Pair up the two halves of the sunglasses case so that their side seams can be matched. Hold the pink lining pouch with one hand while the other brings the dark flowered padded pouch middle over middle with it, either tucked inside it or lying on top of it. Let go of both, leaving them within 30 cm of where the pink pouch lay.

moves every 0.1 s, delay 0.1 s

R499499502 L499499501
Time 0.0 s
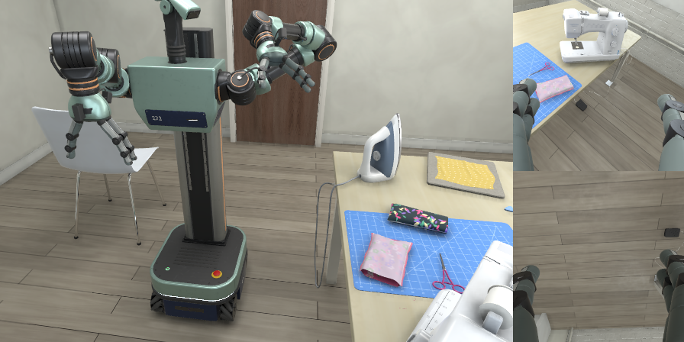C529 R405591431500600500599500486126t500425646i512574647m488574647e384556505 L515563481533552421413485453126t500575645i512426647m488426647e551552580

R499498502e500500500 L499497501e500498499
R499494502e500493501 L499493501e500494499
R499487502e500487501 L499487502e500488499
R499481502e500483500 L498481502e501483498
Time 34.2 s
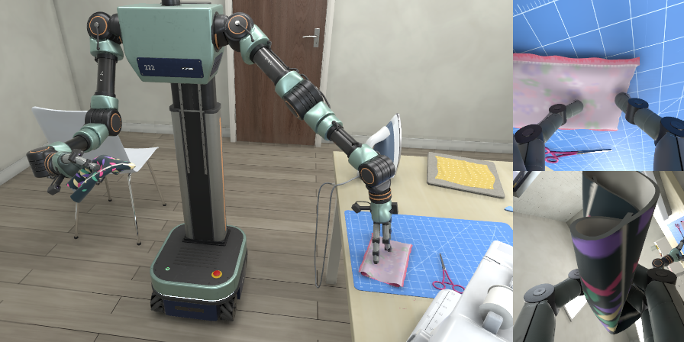C529 R401600431585482451539583539000t500495642i512508643m488507643e361612539 L591671450525596491545497589067t500527645i512406635m488481646e531583513

Lt500485500m500513497
Lm500513497
Lt500493499m500511497
hold
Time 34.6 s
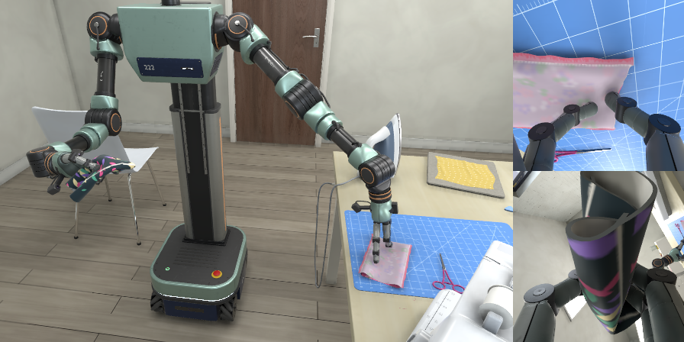C529 R401600431585482451539583539000t500495642i512508643m488507643e361612539 L591671450525596491545496589047t500515646i512406635m488496642e531583513

L498501501
hold
hold
L496491497496501503500
L493480493493502506500
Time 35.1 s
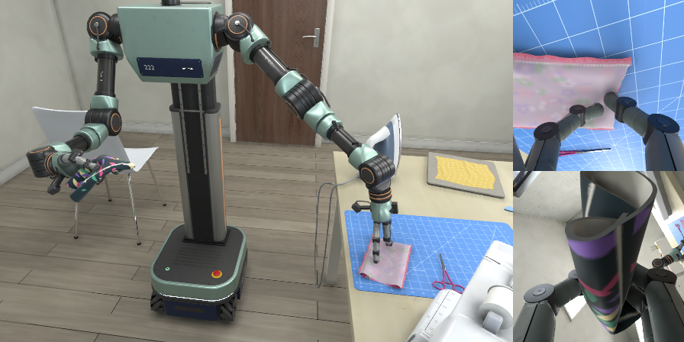C529 R401600431585482451539583539000t500495642i512508643m488507643e361612539 L591670449524597489545499589044t500513646i512406635m488499641e532584515

L492472492491503507500
L489466491490503508500
L490468491491503508500
L494479495494502505500
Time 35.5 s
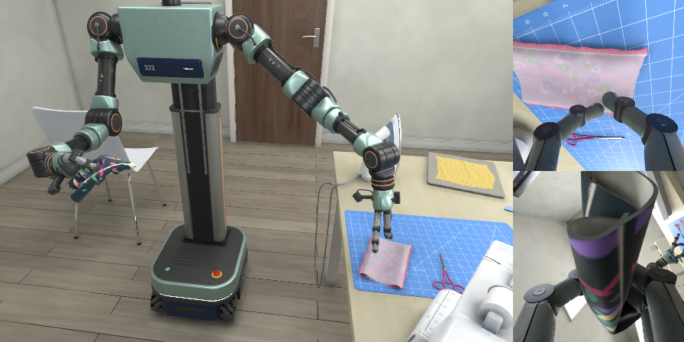C529 R401600431585482451539583539000t500495642i512508643m488507643e361612539 L587658445513596476548515587043t500513645i512406635m488499641e540584526

L497494499
hold
L499499501
hold
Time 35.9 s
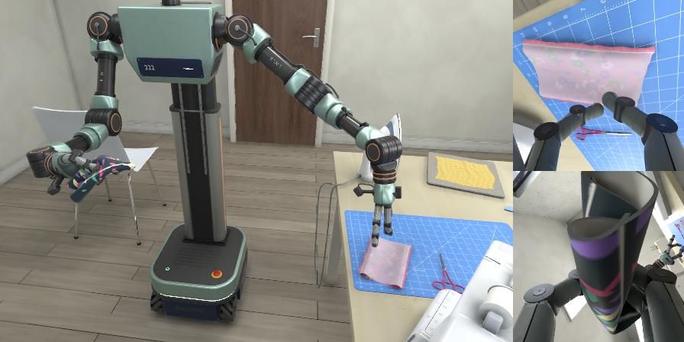C529 R401600431585482451539583539000t500495642i512508643m488507643e361612539 L587657444512596475548517586043t500513645i512406635m488499641e541584527

Lt500505500m500495504
Lt500515500m500486504
Lt500515500
Lt500514500m500488502
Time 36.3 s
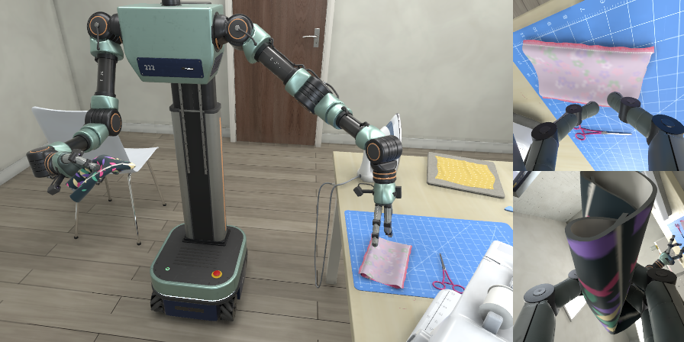C529 R401600431585482451539583539000t500495642i512508643m488507643e361612539 L587657444512596474548517586060t500524646i512406635m488489645e541584527

Lm500487501
Lm500487501
Lm500487501
hold
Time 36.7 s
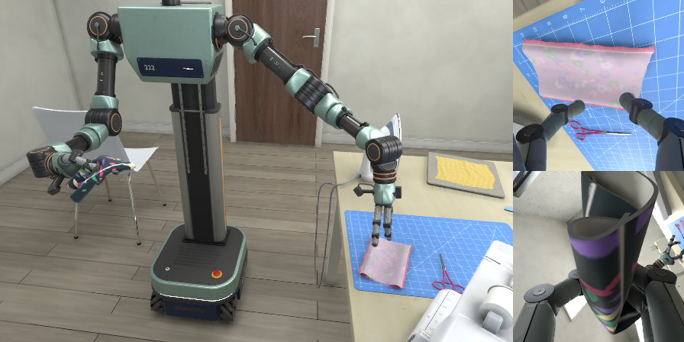C529 R401600431585482451539583539000t500495642i512508643m488507643e361612539 L587657444512596474548517586075t500532646i512406635m488474647e541584527

Lm500495500
hold
hold
L501505504505498494500
L504513507510496489500
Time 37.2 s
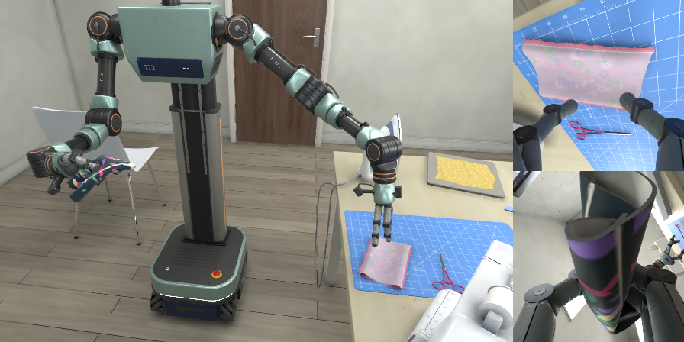C529 R401600431585482451539583539000t500495642i512508643m488507643e361612539 L587657444512596475548516586077t500532646i512406635m488469647e540585526

L505517507512496487500
L505518507511496488500
L502518505507497492500
L501516504503498495500
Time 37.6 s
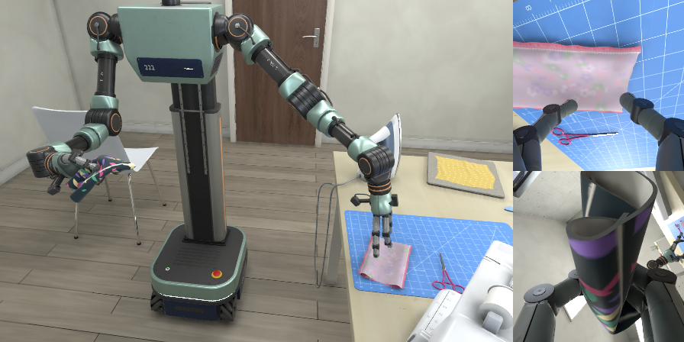C529 R401600431585482451539583539000t500495642i512508643m488507643e361612539 L589665447529595492544495590078t500532646i512406635m488469647e532586517

L501514503
L499512502
L498506501
L498501501
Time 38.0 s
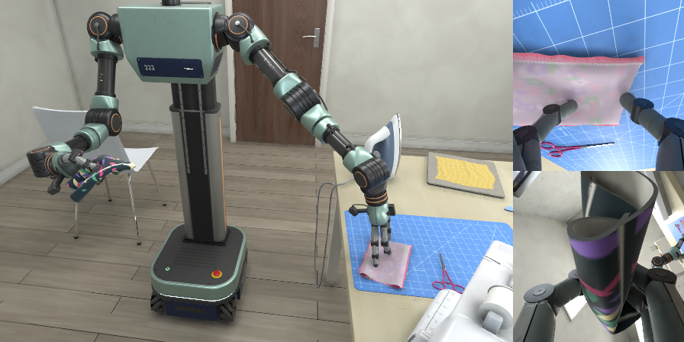C529 R401600431585482451539583539000t500495642i512508643m488507643e361612539 L590671447531595493543492590077t500532646i512406635m488470646e529584511

L498499503501501500500
Lm500498501
L499499502
Lm500497501
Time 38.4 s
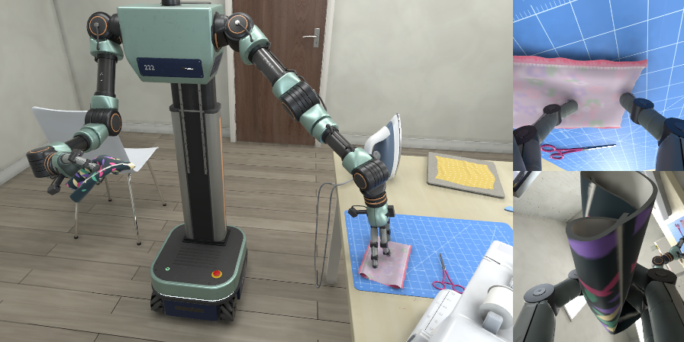C529 R401600431585482451539583539000t500495642i512508643m488507643e361612539 L590671447531595493544492590078t500532646i512406635m488469646e529584511

Lm500497501
Li500494496m500496501
Li500491493
Lm500495501
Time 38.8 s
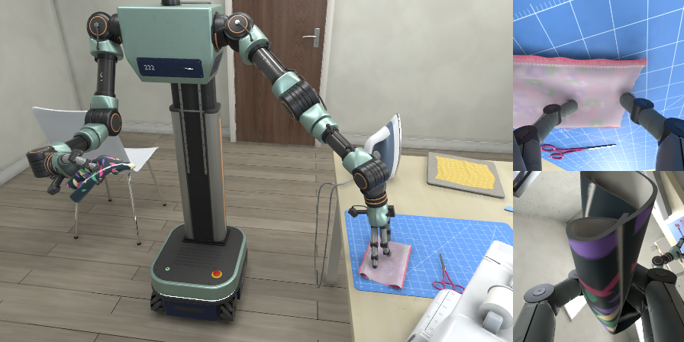C529 R401600431585482451539583539000t500495642i512508643m488507643e361612539 L590671447531595493544492590081t500532646i512399631m488469647e528583510

hold
Li500497497m500495501
Li500497497
Lm500495501
hold
L498500502
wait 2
L498501502499500501500
L498501502497500502500
hold
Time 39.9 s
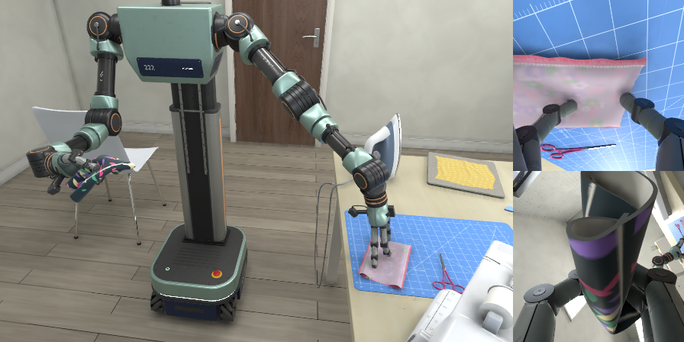C529 R401600431585482451539583539000t500495642i512508643m488507643e361612539 L590671447531595492544493590081t500532646i512398630m488469646e529585512

Lt500499499
Lt500495498m500497501
Lt500493497m500499501
Lt500497499m500500501
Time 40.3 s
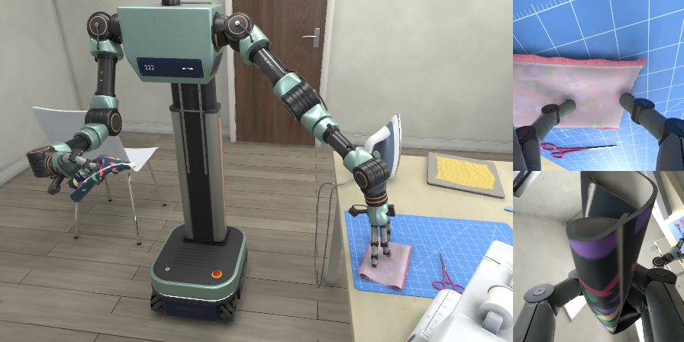C529 R401600431585482451539583539000t500495642i512508643m488507643e361612539 L590671447530595491544495590079t500529644i512398630m488468647e530585513

Lt500502501m500501500
Lt500495502m500499500
Lt500487501
Lt500484499m500512500
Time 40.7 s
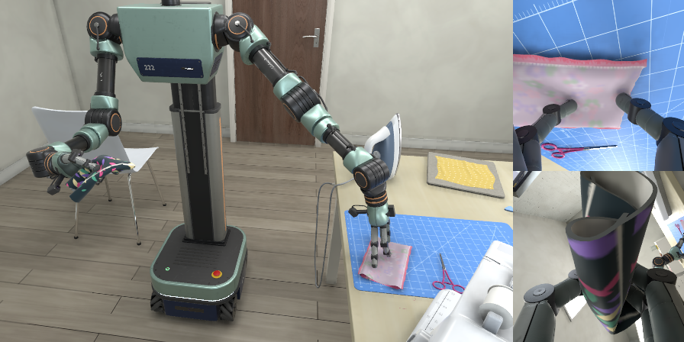C529 R401600431585482451539583539000t500495642i512508643m488507643e361612539 L590671447530595491544495590074t500524645i512398630m488468647e530585513

Lt500492499m500511501
Lt500485499
Lt500482495
L499501502500500500500t500481494
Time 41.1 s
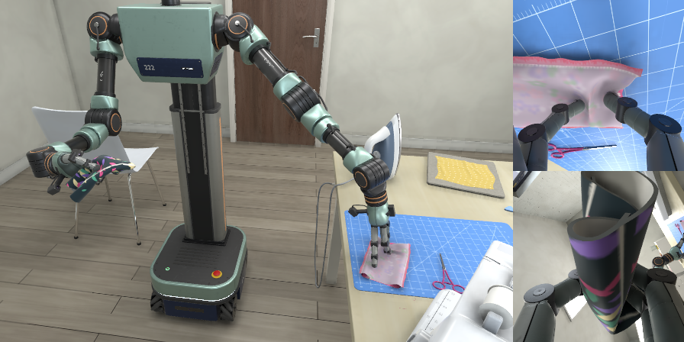C529 R401600431585482451539583539000t500495642i512508643m488507643e361612539 L590671447530595491544495590052t500507644i512398630m488478648e530585513

Lt500480490m500502500
Lt500493497
Lt500502501
Lt500507503
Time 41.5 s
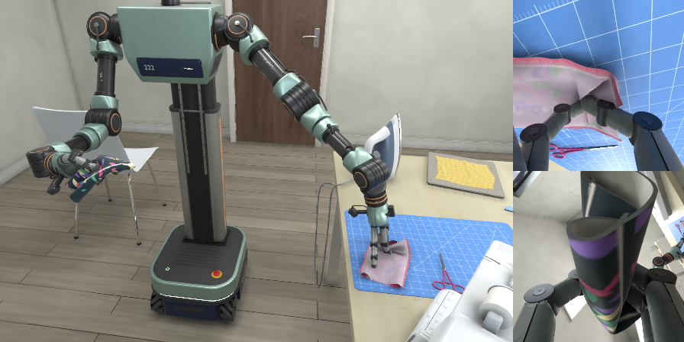C529 R401600431585482451539583539000t500495642i512508643m488507643e361612539 L590672447530595490544495590037t500493637i512398629m488480647e529585513

hold
hold
hold
Lt500508504m500516495
Lm500517494
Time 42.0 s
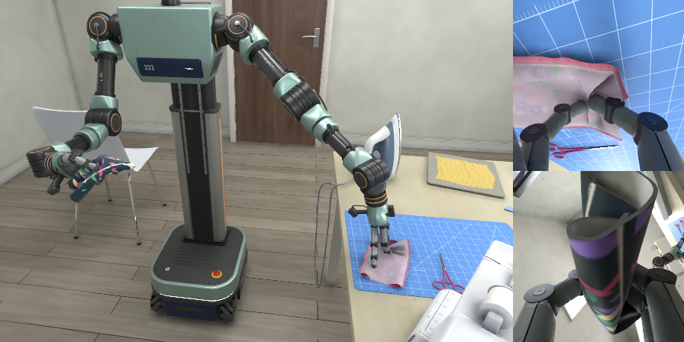C529 R401600431585482451539583539000t500495642i512508643m488507643e361612539 L590672447530595490544495590042t500498639i512398629m488480647e529585513

Lt500507504m500514495
Lt500506503
hold
Lt500504501
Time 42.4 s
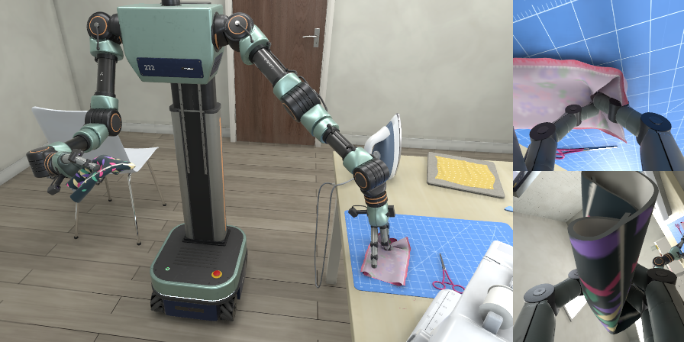C529 R401600431585482451539583539000t500495642i512508643m488507643e361612539 L590672447530595491544495590041t500504642i512397629m488495642e529585513

Lt500501499
Lt500498496
Lt500496496
Lt500498499
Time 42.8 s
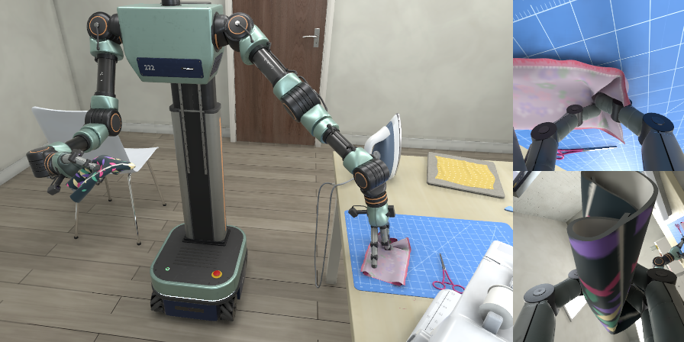C529 R401600431585482451539583539000t500495642i512508643m488507643e361612539 L590672447530595491544495590041t500505640i512397629m488496642e529585513

Lt500499502
Lt500500502
hold
hold
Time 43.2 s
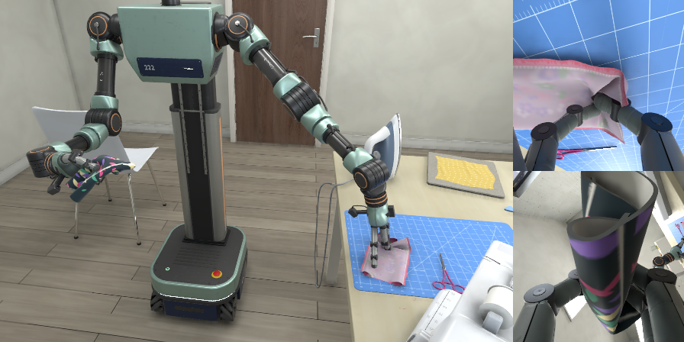C529 R401600431585482451539583539000t500495642i512508643m488507643e361612539 L590672447530595491544495590040t500504641i512397629m488496642e529585513

hold
L499494502
L499487501499500501500
L496476496494502505500
L491466491490504509500
L487459489487505512500
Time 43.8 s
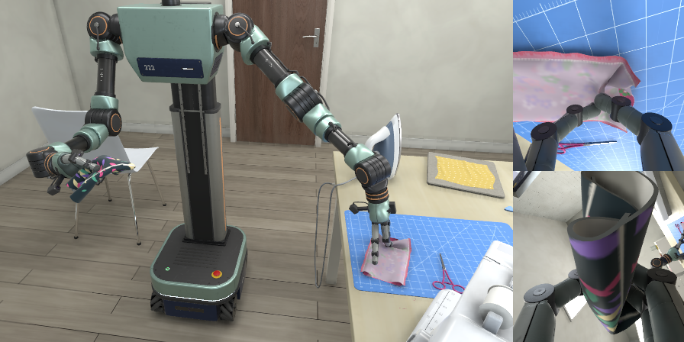C529 R401600431585482451539583539000t500495642i512508643m488507643e361612539 L589666446526596486545501589041t500504642i512397629m488496642e535587522

L488463490488504511500
L493480495493503506500
hold
hold
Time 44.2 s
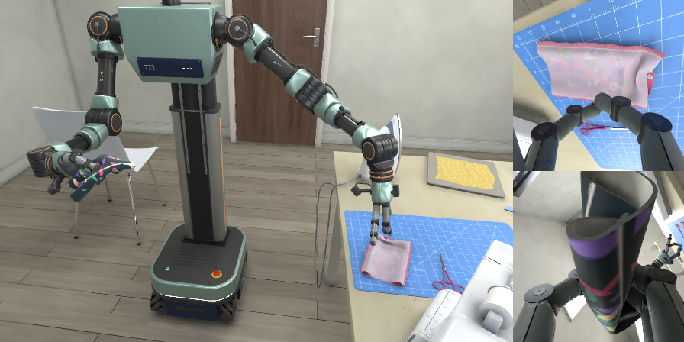C529 R401600431585482451539583539000t500495642i512508643m488507643e361612539 L585655442514595473549517586041t500504642i512397629m488496642e541584528

hold
hold
Lm500488504
Lm500485504
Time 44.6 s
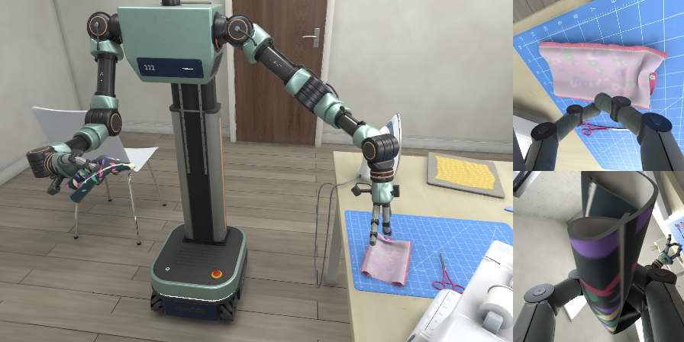C529 R401600431585482451539583539000t500495642i512508643m488507643e361612539 L585655442514595472549518585041t500504642i512397629m488495642e541584528

Lm500484504
Lm500485502
Lm500485501
Lt500501501m500486500
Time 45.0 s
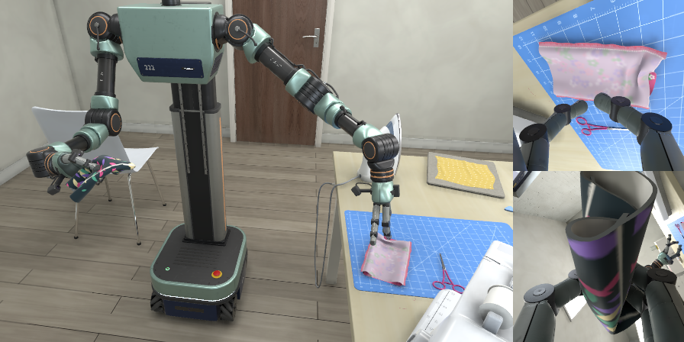C529 R401600431585482451539583539000t500495642i512508643m488507643e361612539 L585655442514595472549518585050t500504642i512397629m488476647e541584528

Lt500502502m500486500
Lt500503503m500488500
hold
hold
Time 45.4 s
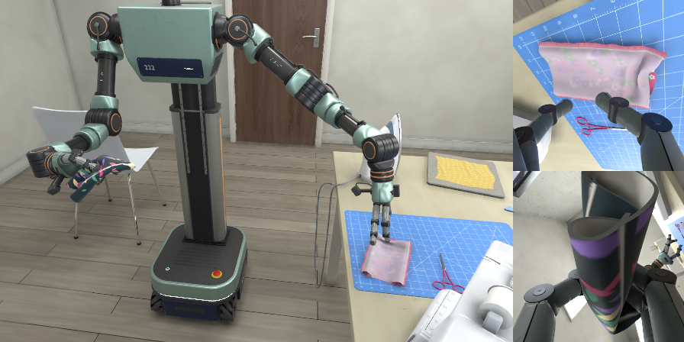C529 R401600431585482451539583539000t500495642i512508643m488507643e361612539 L585655442514595472549518585061t500507644i512397629m488460647e541584528

hold
L508510514506497496500
L517522526511495492500
L518527528512495492500
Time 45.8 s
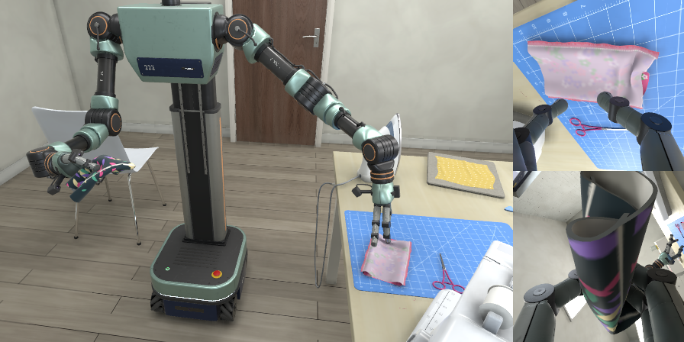C529 R401600431585482451539583539000t500495642i512508643m488507643e361612539 L589660447519596480546509588063t500507645i512397629m488458647e540586527

L515523522509496494500
L508518513506498496500
L503515507
L500513503
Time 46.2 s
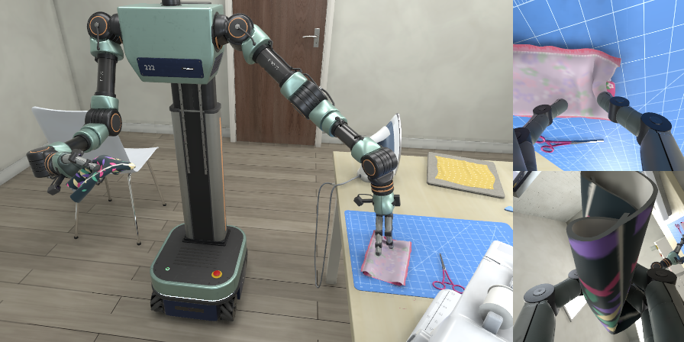C529 R401600431585482451539583539000t500495642i512508643m488507643e361612539 L593669453525596490544498590063t500507645i512397629m488458647e536586521

L500511502500499499500
L499506501
Lt500501500
hold
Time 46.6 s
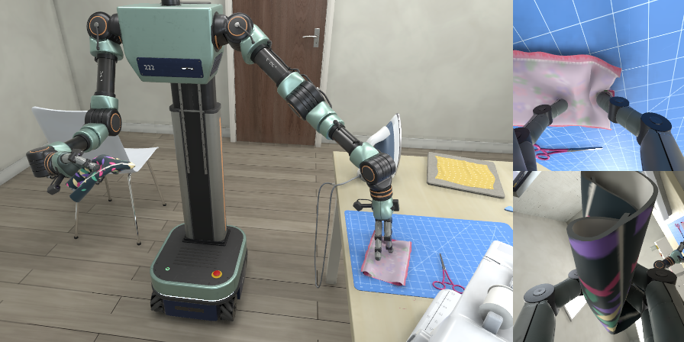C529 R401600431585482451540583539000t500495642i512508643m488507643e361612539 L594671453527596490543497590062t500506644i512397629m488458647e534586518

Lt500501500
Lt500501500
Lm500511499
Lm500512501
Lm500519497
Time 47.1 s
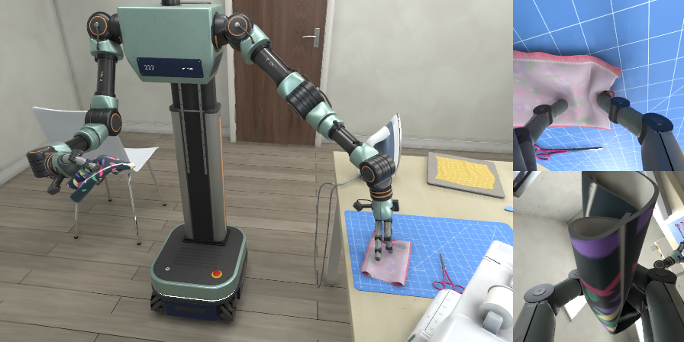C529 R401600431585482451539583539000t500495642i512508643m488507643e361612539 L594671453527596491543497590060t500507644i512397629m488463647e534586518

Lt500500501m500519496
Lm500518495
Lt500499502m500518494
Lt500500502m500517493
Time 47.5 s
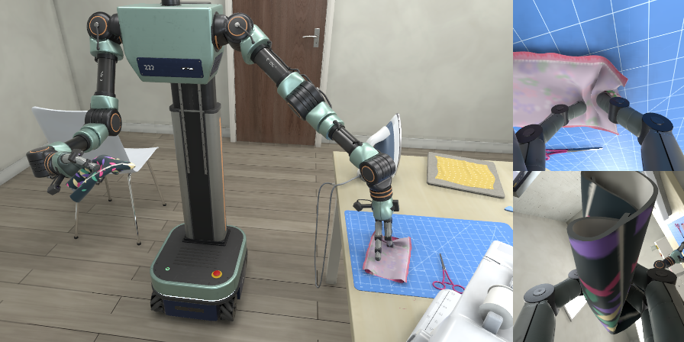C529 R401600431585482451539583539000t500495642i512508643m488507643e361612539 L594671453527596491543497590048t500506644i512397629m488484643e534586518

Lm500515494
Lt500502502m500513495
Lt500502500m500511495
Lt500500498m500509496
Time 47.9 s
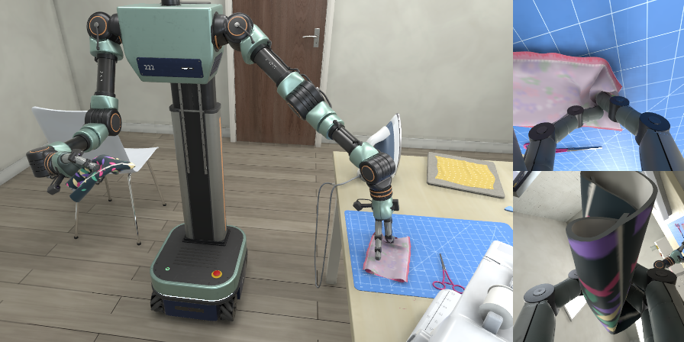C529 R401600431585482451540583539000t500495642i512508643m488507643e361612539 L594671453527596491543497590041t500507645i512397629m488500637e534586518

Lt500500497
Lt500498497
Lt500495496
L498498501t500517502i500533518m500477509
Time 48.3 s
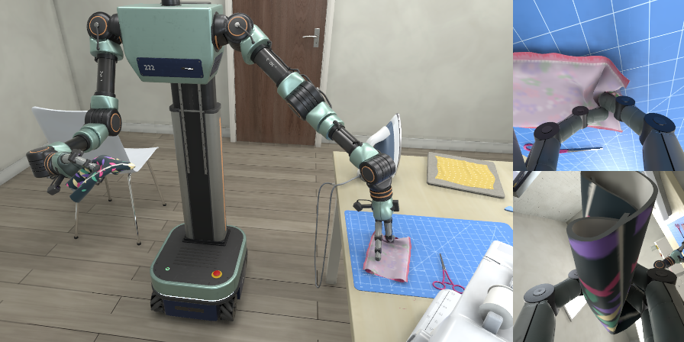C529 R401600431585482451539583539000t500495642i512508643m488507643e361612539 L594672453527596491543497590042t500509643i512397629m488504636e534586518

L497486500500500502500t500523502i500569519m500469510
L496473499500500503500i500562514m500470510
L495466496500501505500t500534501i500506501
L493471493500501506500t500523500i500489497m500493501
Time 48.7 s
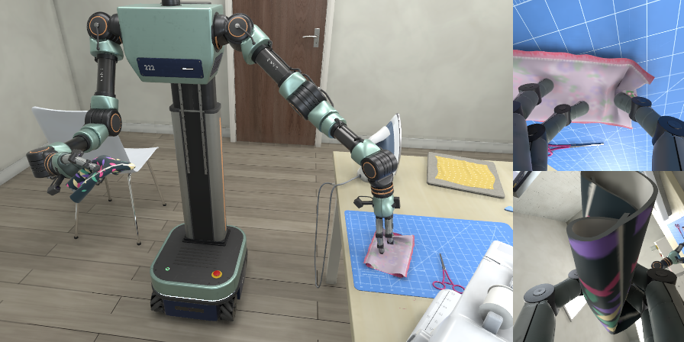C529 R401600431585482451539583539000t500495642i512508643m488507643e361612539 L593665452524597491543498590048t500531645i512457649m488475646e537585522

L495481494t500513499i500496497
Lt500498499i500505498
Lt500490500i500510499
L499498502t500488500i500512500
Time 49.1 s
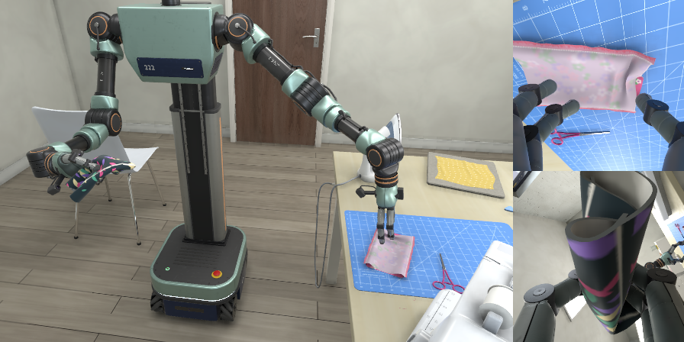C529 R401600431585482451539583539000t500495642i512508643m488507643e361612539 L591659450519598491544500590070t500548645i512449647m488471646e538583521

Lt500488500i500512500
Lt500489500i500512500
Lt500495500i500512500
Lt500495500i500505500
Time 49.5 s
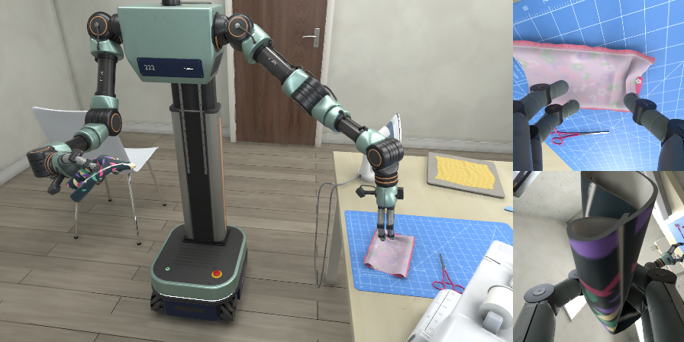C529 R401600431585482451539583539000t500495642i512508643m488507643e361612539 L591659450519598491544500590049t500533645i512463647m488471646e538583521

Li500505500
L499499502t500493498i500505499m500505499
Lt500485496i500512498m500512498
Lt500501500i500501500m500499500
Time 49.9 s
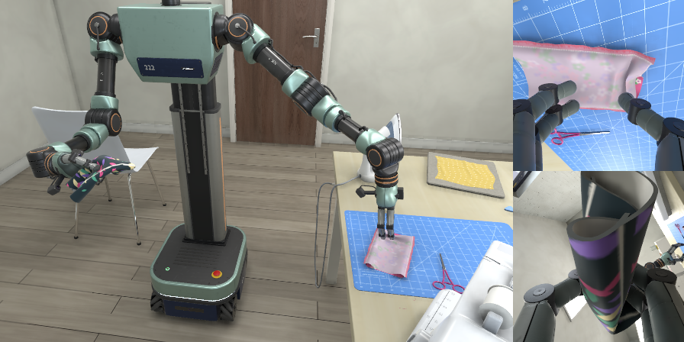C529 R401600431585482451539583539000t500495642i512508643m488507643e361612539 L591659450519598491544500590038t500527644i512471646m488474646e538583521

Li500498501m500495501
Lt500508502
hold
R499500501
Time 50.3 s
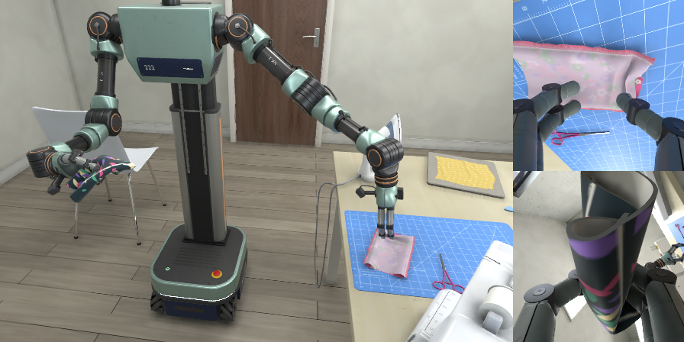C529 R401600431585482451539583539000t500495642i512508643m488507643e361612539 L591659450519598491544500590041t500529645i512471647m488472646e538583521

R499501501 L499497502
R499503501e500504499 Le502504501
R499505502e500508499 Le502507502
R499508502e500510499 Le503509502
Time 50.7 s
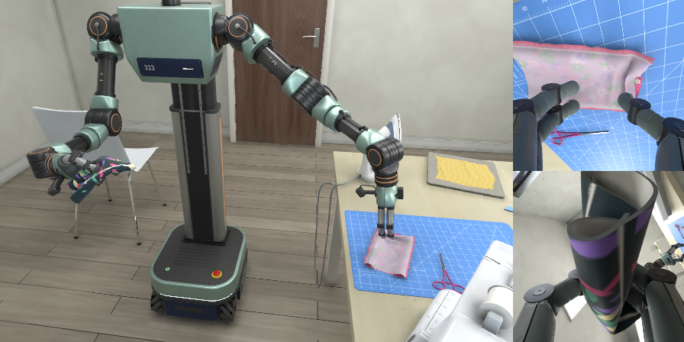C529 R401602431585482451539583539000t500495642i512508643m488507643e361614539 L591659450519598491544500590042t500530645i512471647m488471647e539585522

R499510501e500510499 Le503508502
R499512501e500512498 Le504510503
R499513501e500515498 Le505511503
R499515501e500517499 Le506512503
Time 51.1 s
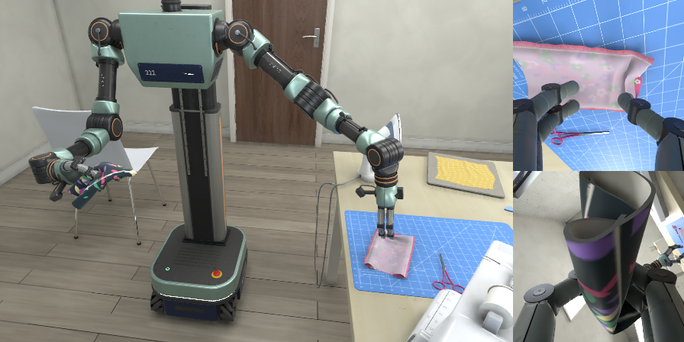C529 R401607431585482451539583539000t500495642i512508643m488507643e361619539 L591659450519598491544500590042t500530645i512471647m488471647e541589525

R499517501e500518499 Le506513503
R499518501e500519499 Le506514503
R499519501e500520499 Le506514503
R499520501e500520499 Le506514502
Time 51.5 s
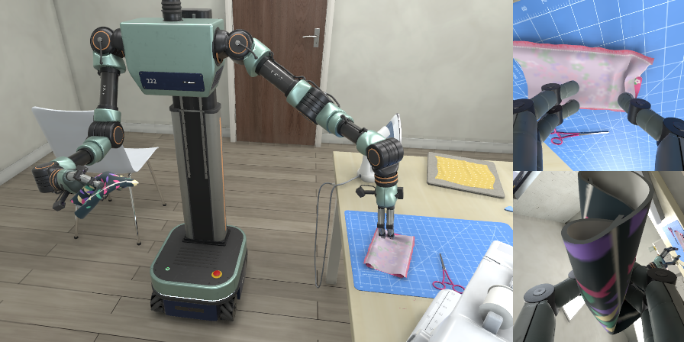C529 R401614431585482451539583539000t500495642i512508643m488507643e361627539 L591659450519598491544500590042t500530645i512471647m488471647e544595527

R499522501e500521499 Le506513502
R500522502e500521499 L499498501500500501500e505513501
R500522502e500521499 Le505514500
R499522501e500522499 Le505514501
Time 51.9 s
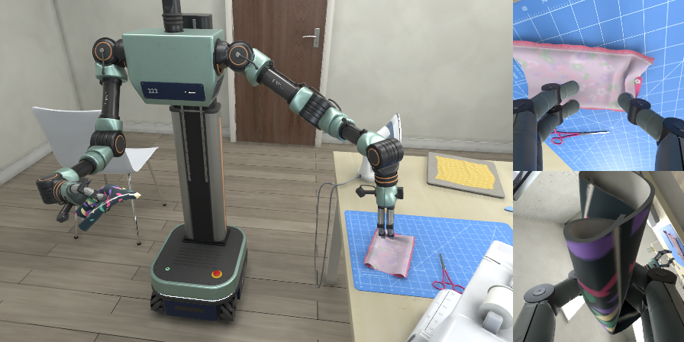C529 R401624431585482451539583539000t500495642i512508643m488507643e361636539 L591659450519598491544500590042t500530645i512471647m488471647e547600528

R499522501e500522499 L499498502e505514501
R499522501e500521499 Le504514500
R499522501e500521499 Le503514499
R499520501e500521499 Le503514499
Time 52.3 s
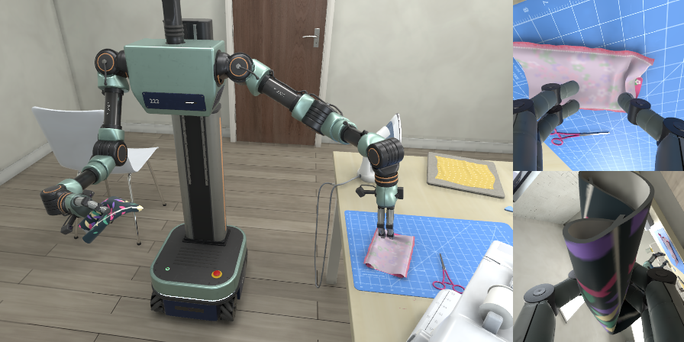C529 R401634431585482451539583539000t500495642i512508643m488507643e361645539 L591659450519598491544500590042t500530645i512471647m488471647e549606529

R499520501e500522499 Le503515499
R500518501e500522499 Le502515498
R500517501e500521499 Le502515497
R499514501e500518499 Le501513497
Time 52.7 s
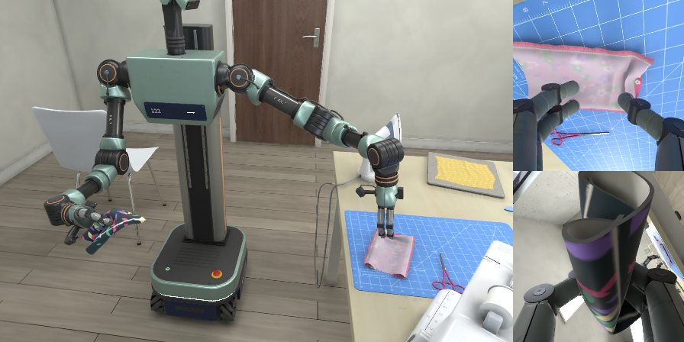C529 R401642431585482451539583539000t500495642i512508643m488507643e361655539 L591659450518598491544500590042t500530645i512471647m488471647e551611529

R499512501e500514499 Le500511497
R499512501e500512499 Le500510497
R499510501e500510499 L499499501e500508497
R499508501e500508499 Le499507498
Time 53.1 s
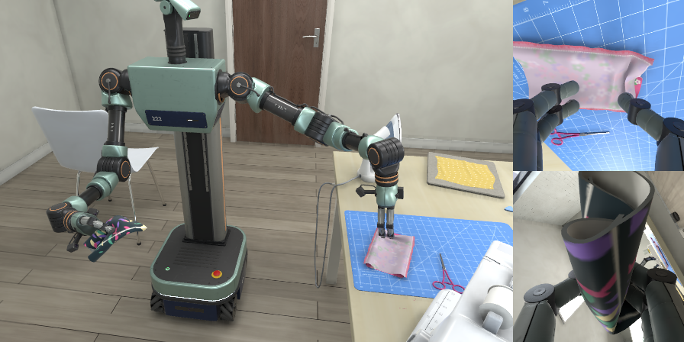C529 R401648431585482451539583539000t500495642i512508643m488507643e361660538 L591659450518598491544500590042t500530645i512471647m488471647e551615529

R499505501e500505499
R500503502e500503499 L499499502
hold
hold
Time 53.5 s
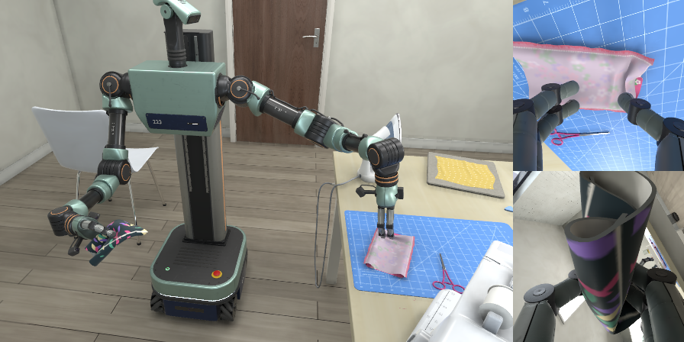C529 R401650431585482451539583539000t500495642i512508643m488507643e361662539 L591659450518598491544500590042t500530645i512471647m488471647e551616529

R499499501
hold
L499499501
L501500502
L507504506503501505500
L513510511506501511500
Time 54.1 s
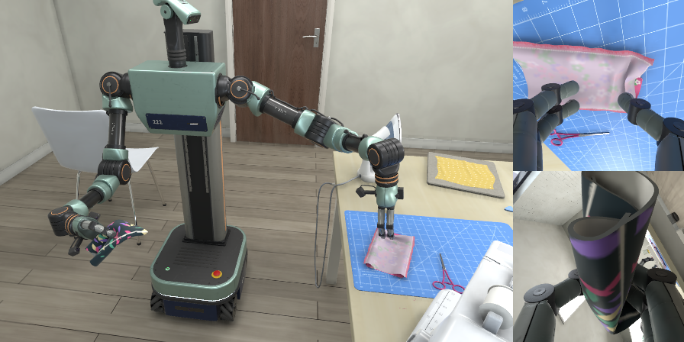C529 R401650431585482451539583539000t500495642i512508643m488507643e361662539 L592660451516598492544500590042t500530645i512471647m488471647e551616527

L512515511506501513500
L509516510505502511500
L505514507503502506500
L501513504
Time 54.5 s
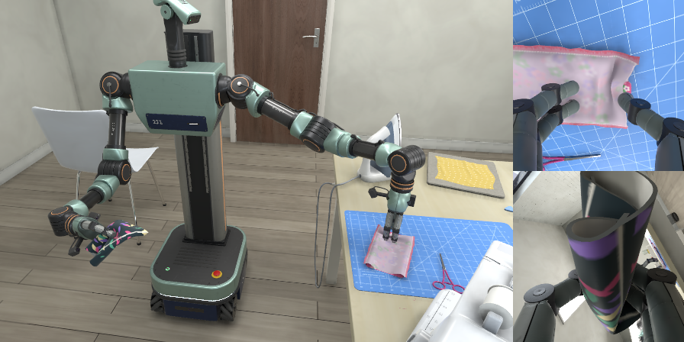C529 R401650431585482451539583539000t500495642i512508643m488507643e361662539 L596667455499600499546501589042t500530645i512471647m488471647e546614517

L500512503
L499510502
L499505501
L499501501
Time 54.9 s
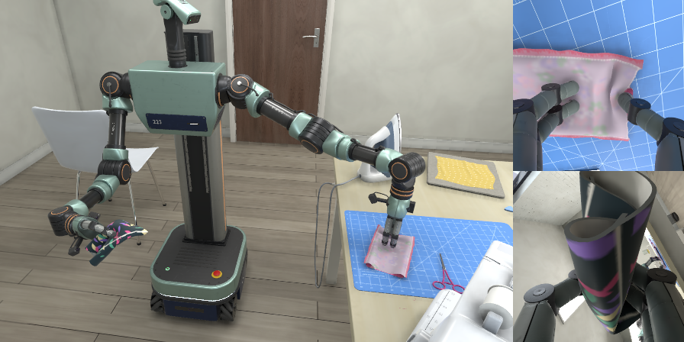C529 R401650431585482451539583539000t500495642i512508643m488507643e361662539 L596671455500600499547501589041t500530645i512471646m488471646e545615517

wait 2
Lt500496500i500504500m500504500
Li500505500m500505500
Lt500496500
Lt500496500i500505500m500505500
